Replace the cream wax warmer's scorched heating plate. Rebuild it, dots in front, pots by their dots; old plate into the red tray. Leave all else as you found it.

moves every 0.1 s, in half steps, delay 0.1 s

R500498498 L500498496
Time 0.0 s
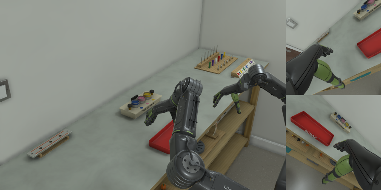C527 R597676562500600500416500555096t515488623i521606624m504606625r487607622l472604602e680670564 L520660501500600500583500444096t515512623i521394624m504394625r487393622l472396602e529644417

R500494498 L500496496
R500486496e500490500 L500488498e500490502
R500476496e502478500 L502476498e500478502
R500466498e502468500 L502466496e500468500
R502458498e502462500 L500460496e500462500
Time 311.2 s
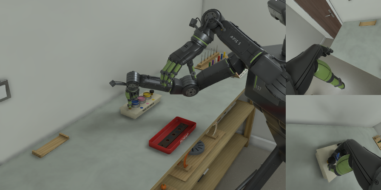C527 R481701614500600499497501600012t514528624i515566625m507544569r490541561l479540555e559666601 L530606490500600500595500533096t515512623i521394624m504394625r487393622l472396602e602590447

hold
hold
R504496500500458500500
R502496498500418500500t500501499e548560561
R504498498500402500500
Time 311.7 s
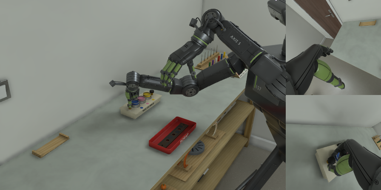C527 R481701614500600500482500598013t514527624i515567625m507544569r490541562l478540556e559666601 L530606490500600500595500533096t515512623i521394624m504394625r487393622l472396602e602590447

R504498498500396500500
R504496498500394500500
R504496498500394500500e546504583
R502496498500394500500i500499500
R502496498498394500500t501500501i500501500m500500505r500499504l500499503
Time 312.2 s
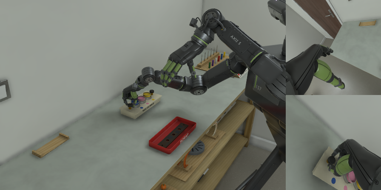C527 R481702614501600501409500541013t514528623i515568625m507544569r490541562l478540556e574675623 L530606491500600500595500533096t515512623i521394624m504394625r487393622l472396602e602590447

R502496498498396500500i500497500
R504496500498400500500t501505499i501492498m500500501r500500501l501500501
R502494500498458502500t501511498i502487497m500500497r500500497l501501497
R500494500498540502500l501501497
R502496498498590502500t500510498i501489497m500500497r500500497
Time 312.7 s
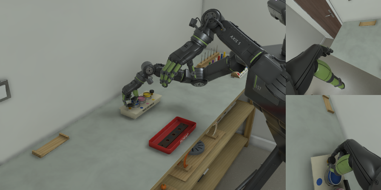C527 R481702614500600500403500477010t515529624i516565625m507543571r490540563l479540557e577669636 L530606491500600500595500533096t515512623i521394624m504394625r487393622l472396602e602590447

R502496498500604502500t501511497i501489497m500500497r500500497l500500498
R502496500500606502500i501488497m500500497l500500498
R500496500500606502500t502510497m500500497r500500497l500500498
R500496500500608500500m500500497r500501497l500501498
R502496502500608500500i501489497r500500498
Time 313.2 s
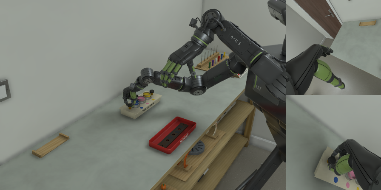C527 R481702614500600499426500568010t514530624i516565625m507544567r490540559l479540554e573675621 L530606490500600500595500533096t515512623i521394624m504394625r487393622l472396602e602590447

R502496500502604500500t501505499i500495499m500500499r499500500
R504496500502600500500t500501500i500501500m500500502r500499502l500499501
R504496500502560500500t500498500i500503500
R504496498502482500500
R504496500500424500500
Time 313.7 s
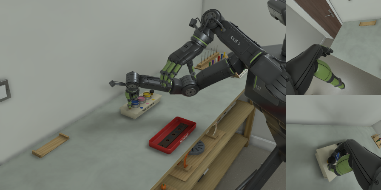C527 R480701614500600500491500600013t515528624i516568625m507543567r490540559l478540554e559665601 L530606490500600500595500533096t515512623i521394624m504394625r487393622l472396602e602590447

R506496500500400500500e556546582
R504496500500394500500m500500501l500500501
R502498498500394498500
R502498496500394500500t500499500m500500502r500500502l501500502
R502496496500392500500m500500504r500501504
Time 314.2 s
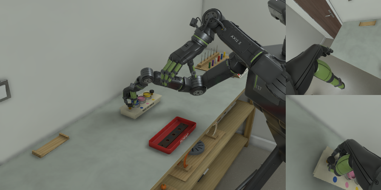C527 R481702614501600501414500551014t515527624i516568625m507543568r490540560l478540554e572675621 L530606491500600500595500533096t515512623i521394624m504394625r487393622l472396602e602590447

R502496498498394500500m499500506r500501506l501499505
R502496500498396500500t501504500i500496499m499500504r500501504l500500503
R502494500498418502500t501509499i501491498m500500499r499501499l500501500
R502494498498492502500t501500500i500499500m500500501r499500501l500500501
R502494498498564500500t500503499i500495499m500501500r499500500l500499500
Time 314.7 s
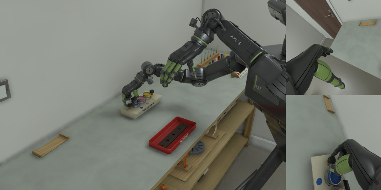C527 R481702615500600501404500471011t516529624i516566625m506543572r490541564l479540558e577669635 L530606491500600500595500533096t515512623i521394624m504394625r487393622l472396602e602590447

R502496496498598502500t501508498i501491498m500500498r500500498l500500498
R500496500500606502500t501510497i501489497l501500497
R500496500500606502500t501510498i501488497m500500497
R502496500500606502500m500500497r500500497l501501498
R502496502500608500500m500500497l500501498
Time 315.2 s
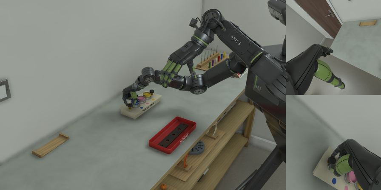C527 R481702614500600499419500558010t515530623i516565625m506543570r490541562l479539556e574675624 L530606490500600500595500533096t515512623i521394624m504394625r487393622l472396602e602590447

R502496502502606500500t501508498i501492498m500500498l500500498
R504496500502602500500t500503499i500498499m500500501r500500501l500499501
R504496500502594500500t500499500i500502500m500500502r500500502
R504496500502530500500
R504496500502452500500
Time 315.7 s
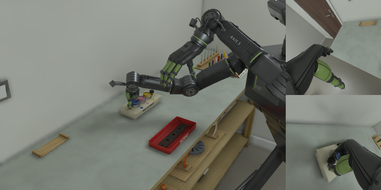C527 R480701614500600500494500600012t515528624i516567625m506543569r490540562l479539555e559666601 L530606490500600500595500533096t515512623i521394624m504394625r487393622l472396602e602590447

R506498500500410500500e552550574
R504496498500398500500i500499500
R502498498500394500500
R502498496500392498500
R502496496500392500500
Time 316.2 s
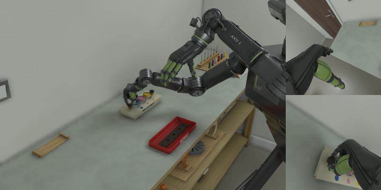C527 R481702614500600500421500562013t515528624i516567625m506543569r490540562l479539556e571675618 L530606491500600500595500533096t515512623i521394624m504394625r487393622l472396602e602590447

R502496496498392500500i500501500m500500503r500500503l500500502
R504496498498394500500t500502500i500498500m500500505r500500504l500500504
R504494500498396500500t501507499i501493499m500500502r500500501l500500502
R502494500498442502500t501512497i501488497m500500497r500500497l501501498
R500494498498524504500i501488497m500500497r500500497
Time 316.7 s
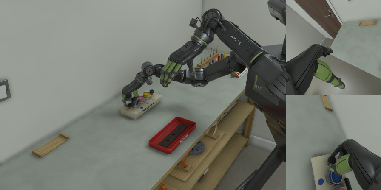C527 R482702614501600501404501472010t516530624i516567625m506543573r490540565l478539558e577670635 L530606491500600500595500533096t515512623i521394624m504394625r487393622l472396602e602590447

R502494496498582502500t499509498m500500497r500500497
R502494498500602502500t500508498i501492498m500500497r500500497l500500498
R500494500500606502500t501509498i501490498l500500498
R500494500500606502500t501510497i501489497m500500497r500500497l500501498
R500494500502606502500t502511497i502488497m500500497r500501497l500501498
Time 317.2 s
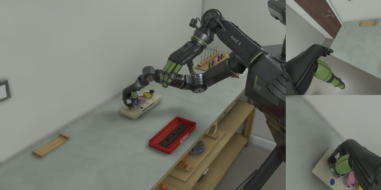C527 R481702614500600499412501548010t515530624i515566625m507543567r490540560l479540554e575674627 L530606490500600500595500533096t515512623i521394624m504394625r487393622l472396602e602590447

R502496500502606500500t502512497i502487497m500500497l500501498
R502494502502604500500t501507498i501493498m500500499r500500499l500500499
R502494502502600500500t500501500i499500500m500500502r500499501l500499501
R504496500502574502500t500498500i499503500
R504496498502500502500t500498500
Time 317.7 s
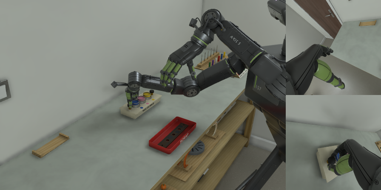C527 R481701614500600500488500599011t514528624i516566625m507543566r490540558l478540553e561668604 L530606490500600500595500533096t515512623i521394624m504394625r487393622l472396602e602590447

R504496500500432500500i500502500r500500501e538540555
R504496502500402498500
R504496500500396500500t500498500m500500502r500500502l501500502
R502498496500394500500t500499500m500500503
R502498496500392500500i500499500m500500502r500500502
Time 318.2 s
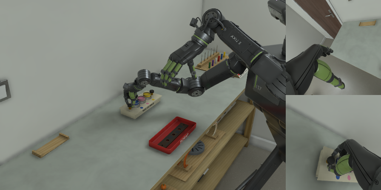C527 R481702615500600500429500571015t515526624i515569625m507543568r490540560l479540554e569674616 L530605491500600500595500533096t515512623i521394624m504394625r487393622l472396602e602590447

R502496496500390500500m500500502r500500503l500500502
R504496496498392500500t501503500i500496500m500500505r500500505l500499505
R504496498498396500500t501504499i500496499l500499504
R502494500498402500500t500503500i499497500
R502494498498436502500t500502500i500495499
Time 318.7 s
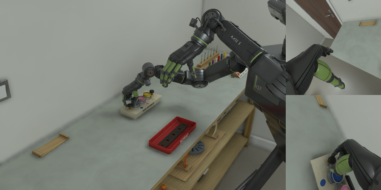C527 R481702614501600501402501480012t515528624i515567625m507543573r490540565l479539559e577671634 L530606491500600500595500533096t515512623i521394624m504394625r487393622l472396602e602590447

R502494498498476502500t500507499i501491498m500500498r500501498l500501498
Rt501512497i502488497m500500497r500500497l501500497
Ri502489497m500500497l501500497
R502496500498504502500t500513497i502488497m500500497r500500497l501501498
R502496498500538502500m500500497r500500497l500500498
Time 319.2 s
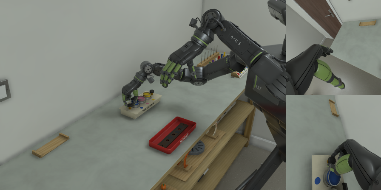C527 R481702614500600500408500462010t516529624i515565625m507543571r491540563l479539557e576668636 L530606490500600500595500533096t515512623i521394624m504394625r487393622l472396602e602590447

R502496498500578500500m500500497l500500498
R502496498500598500500t501510497i501490497m500500497r500500497l500500498
R502496500500604502500t502507498i501492498m500500497l500501498
R502496500500606502500t501504499i500494499m500500497r499501498l500501498
R502496500502606500500t501503499i500495499m500501498
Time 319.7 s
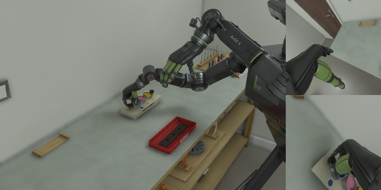C527 R481702614500600499407500537010t515530624i515566626m507543566r491540559l479540553e576673629 L530606490500600500595500533096t515512623i521394624m504394625r487393622l472396602e602590447

R502496500502606500500m500501500r499502500
R502496502502606500500t500502499i500496499m500500501r500501501l500500501
R504496502502604500500t500501500i500498500
R504496500502598500500t500501500i500501500m500499500r500499500l501500500
R504496498502546500500t500498500i500503500l500500499
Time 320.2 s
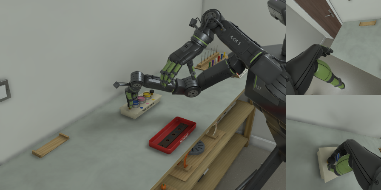C527 R481702614500600500480500598012t515528624i515566626m507544566r490542559l478541553e563670606 L530606490500600500595500533096t515512623i521394624m504394625r487393622l472396602e602590447

R502496498500468500500t501498500i500504500
R504498502500416500500e548550569
R504496500500398500500t500498500m500500502r500500501l500500501
R504498498500394500500m500500505r500499504l501498503
R502496496500392500500i500499500m499500506
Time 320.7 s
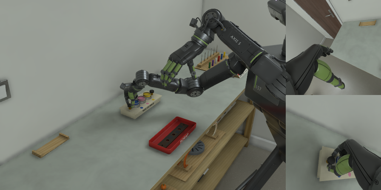C527 R481702614501600500438500578016t515526624i515570626m507543566r490541559l478540553e567673613 L530606491500600500595500533096t515512623i521394624m504394625r487393622l472396602e602590447

R502496496500392500500m499500506r500500504l501498503
R502496496498394500500m499501503r500501503l500500502
R504496498498394500500t500501500i500496499m500501503r500500504l500501504
R504496500498396500500t501506499i501492498m500501501r500500501l500501502
R502494500498430502500t500501500i500497499m500500502r500500502l500500502
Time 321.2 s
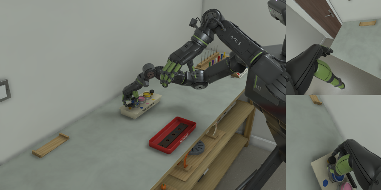C527 R482702614501600501401501490015t515525624i515568625m506543573r490540565l478539558e577672633 L530606490500600500595500533096t515512623i521394624m504394625r487393622l472396602e602590447

R500494498498508502500t500504499i501494499m500500499r500500499l501500500
R502496498498574502500t500507498i501490498m500500497r500500497l501500498
R502496498498600502500i501491498
R502496500500606502500i501491498m500500497r500500497l501500497
R502496500500606502500t502508498i501489497m500500497r500500497l501500498
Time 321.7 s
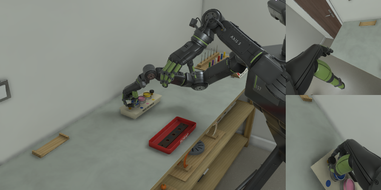C527 R481702614500600499403500526010t514529623i516566625m506544571r490540563l479539557e577673631 L530606490500600500595500533096t515512623i521394624m504394625r487393622l472396602e602590447

R502496500500606500500m500500497l501500498
R502496500502608500500i501489497m500500497r500500497l500500498
R502496500502606500500t501506499i501493498m500500499r500500499
R502496500500602500500t500502500i500499500m500500501r500500501l500500501e436444420
R504496500500584500500t500499500i500502500m500500502
